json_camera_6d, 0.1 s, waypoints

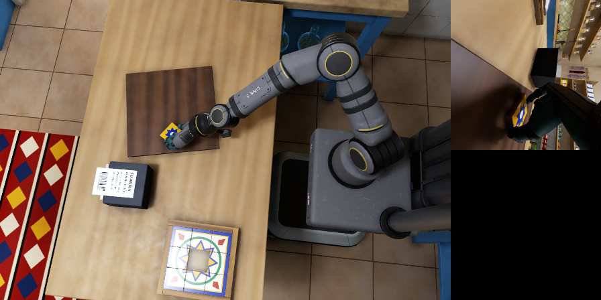R -158 -46 1061, -50 -24 83, -65 73 -19, 33, tips 13 8 104, 13 71 105, 5 36 57. Base. Camera 1032, -1 -26 -97
{"arm": {"position": [-0.158, -0.046, 1.061], "rotation": [0.566, 0.638, 0.523, -0.654, 0.733, -0.187], "gripper": 0.033, "thumb": [0.013, 0.008, 0.104], "index": [0.013, 0.071, 0.105], "middle": [0.005, 0.036, 0.057]}, "base": [0.000, 0.000, 0.000]}

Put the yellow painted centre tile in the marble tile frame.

{"arm": {"position": [-0.158, -0.047, 1.057], "rotation": [0.569, 0.634, 0.523, -0.649, 0.737, -0.188], "gripper": 0.019, "thumb": [0.013, 0.018, 0.103], "index": [0.014, 0.060, 0.105], "middle": [0.005, 0.036, 0.055]}, "base": [0.001, 0.001, 0.000]}
